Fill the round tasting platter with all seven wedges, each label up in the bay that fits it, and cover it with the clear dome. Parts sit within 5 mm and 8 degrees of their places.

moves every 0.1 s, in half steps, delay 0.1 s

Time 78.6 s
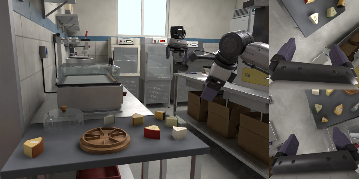C511 R558512537494582443401488493094e586523623 L563534425479586547541464584094e629527353

hold
B500500496
B500500485
B500500470
B500500455
B500500443
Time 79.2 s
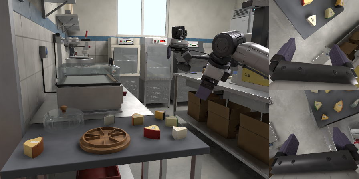C511 R561512543491582444401488499094e592523626 L559534431482586548546464581094e623527355

B500500434
B500500427
B500500424
B500500425
B500500429
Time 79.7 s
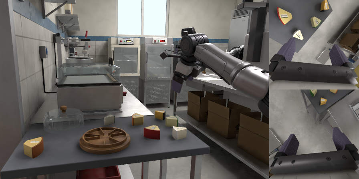C511 R576512568477582448404488524094e625523640 L547534460495586551565464567094e591527369

B500500436
B500500446
B500500460
B500500474
B500500489
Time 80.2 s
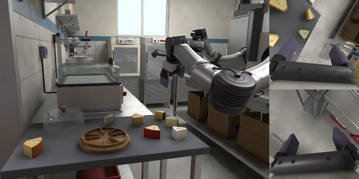C511 R592512584467582453410488542094e658523645 L542534484505586551577464553094e565527388

hold
hold
hold
hold
L499506504499504502478
L497516512497512503500
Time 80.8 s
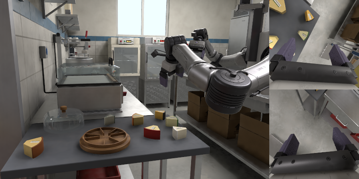C511 R593512584466582454411488543094e660523646 L542534485505586551577464552094e563527390

L493538529493526508500
L488560547490544514500
L484580562488558519500
L481592570489566522500
L480596573493568525500
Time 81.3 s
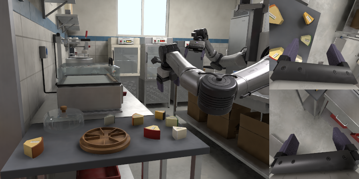C511 R593512584466582454411488543094e660523646 L539546494511590543592475529074e559532401

L481594571496568528500
L481584565498562527500
L483572556502554521500
L489548538502536515500
L494526519502518509500
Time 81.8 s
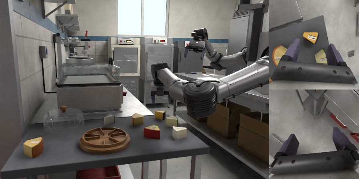C511 R593512584466582454411488543094e660523646 L535569511513594532596496473072e554540420

L496508505501506504500
hold
hold
hold
L500520500500502500500
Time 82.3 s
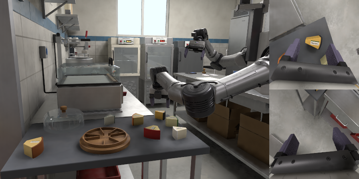C511 R593512584466582454411488543094e660523646 L534572514512594532594500465072e554541422

L500540500
L502552501
L502550501
L500538500
L500524500
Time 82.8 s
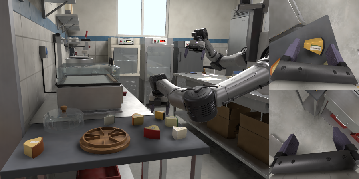C511 R593512584466582454411488543094e660523646 L534583514512594532593500464072e556545423

L498512499
hold
hold
L500498500500500500480
hold
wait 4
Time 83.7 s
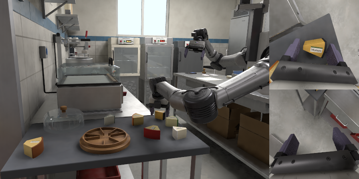C511 R593512584466582454411488543094e660523646 L534585514512594532593500464072e557547423

hold
hold
hold
hold
hold
L500500500500500500497
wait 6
L495488494500496500500
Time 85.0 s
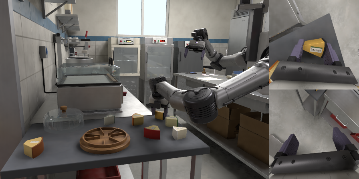C511 R593512584466582454411488543094e660523646 L534585514512594532593500464054e557547423

L489470486500492500500
L470440466500482500500
L452418444500472500500
L435420424500464500500
L428438414500458500500
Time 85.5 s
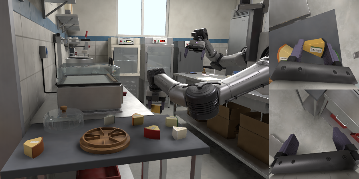C511 R593512584466582454411488543094e660523646 L526571505506594533598501480054e556541417

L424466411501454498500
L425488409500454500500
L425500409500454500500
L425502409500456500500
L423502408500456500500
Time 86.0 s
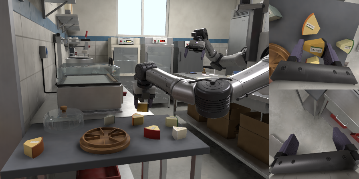C511 R593512584466582454411488543094e660523646 L507565482493594534598500520054e559535403

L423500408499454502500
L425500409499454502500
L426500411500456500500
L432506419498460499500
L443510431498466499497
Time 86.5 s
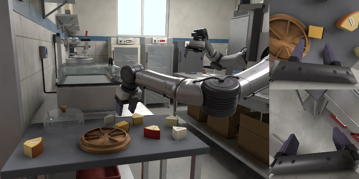C511 R593512584466582454411488543094e660523646 L487565458481594528582499557051e561532397

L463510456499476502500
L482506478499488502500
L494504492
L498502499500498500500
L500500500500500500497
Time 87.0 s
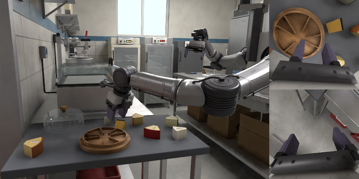C511 R593512584466582454411488543094e660523646 L480567449477594525573500569048e561531396

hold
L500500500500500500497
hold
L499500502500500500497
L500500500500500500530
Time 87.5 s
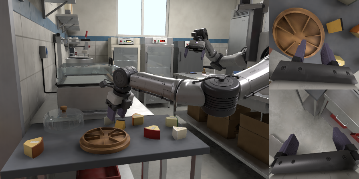C511 R593512584466582454411488543094e660523646 L480567450477594525572500569039e561531396

hold
hold
hold
hold
hold
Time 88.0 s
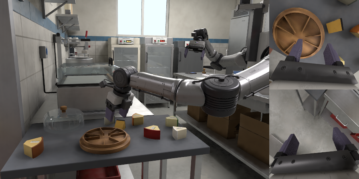C511 R593512584466582454411488543094e660523646 L480567450477594525572500569064e561531396

hold
hold
L501500504498504499480
L501500511497512497500
L503500526492530493500
L505500539484546489500
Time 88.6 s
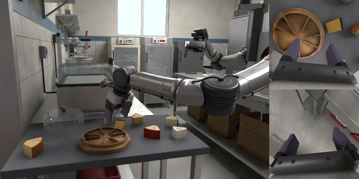C511 R593512584466582454411488543094e660523646 L480567450478595524575500566072e560531397

L505502552477562487500
L506502558472570488500
L505508562471574491500
L505518560470574495500
L503534553473568500500
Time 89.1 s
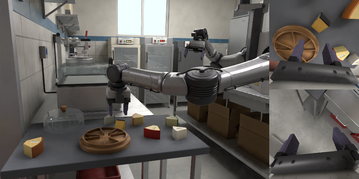C511 R593512584466582454411488543094e660523646 L481568463498599511598500517052e552527415

L501544544477558501500
L500538527485538502500
L500524515491520502500
hold
hold
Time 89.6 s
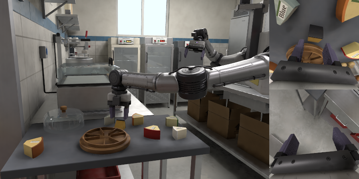C511 R593512585466582454411488543094e660523646 L482577473499600493597500474052e549528429

L500500500
hold
L500504500
L501520502
L503538503
L503550503
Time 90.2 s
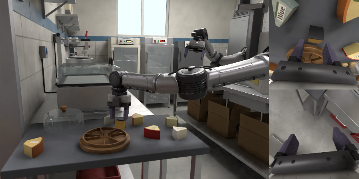C511 R593512584466582454411488543094e660523646 L482579473498600493596500473052e549528429

L500550500
L498536499
L500524500
L500512500
L500504500
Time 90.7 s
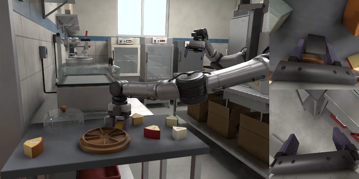C511 R593512584466582454411488543094e660523646 L482589474498600493596500473052e550533431

hold
L500498500500500500485
hold
hold
hold
hold
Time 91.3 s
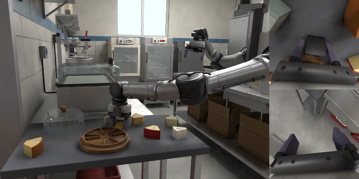C511 R593512584466582454411488543094e660523646 L482590474498600493596500473045e550533431

hold
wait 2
L500488500500500500496
L500470500
L500444500
L501430498500496500500
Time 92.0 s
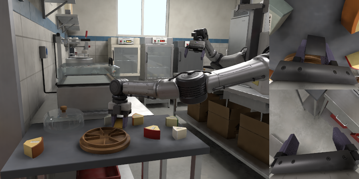C511 R593512584466582454411488543094e660523646 L482586474498600493596500473040e550532431

L505444489500484500500
L515470477500470500500
L528490462500452500500
L538498451500436500500
L542502444500424500500
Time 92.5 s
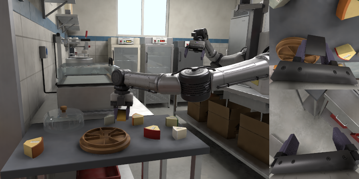C511 R593512584466582454411488543094e660523646 L486576468500600493600500500040e550528422

L542500442501420498500
L542500442501420498500
L542500442500420500500
L543500440500420500500
L543500440500418500500
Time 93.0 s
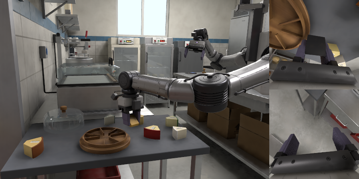C511 R593512584466582454411488543094e660523646 L497576453504600495575500566040e557531404

L542504442500420500500
L542508444500422500500
L536520448500428500500
L530530457501438498500
L521528473501460498500
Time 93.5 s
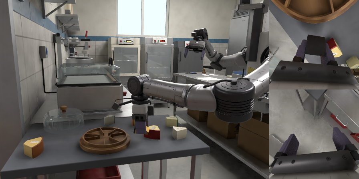C511 R593512584466582454411488543094e660523646 L508579438507600499516500599040e567533388

L510518486500478500500
L504508495
hold
hold
L500510500501500498500
L499520502501498496500
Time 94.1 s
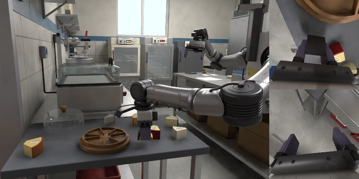C511 R593512584466582454411488543094e660523646 L510582435507600500502500600040e570534384

L499528502
L500526500
L501522498
L501514498
L500506500
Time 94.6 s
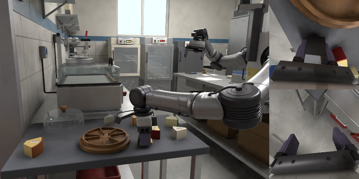C511 R593512584466582454411488543094e660523646 L510588435509600500501500600040e570536385

hold
hold
L500500500
L500500500500500500512
hold
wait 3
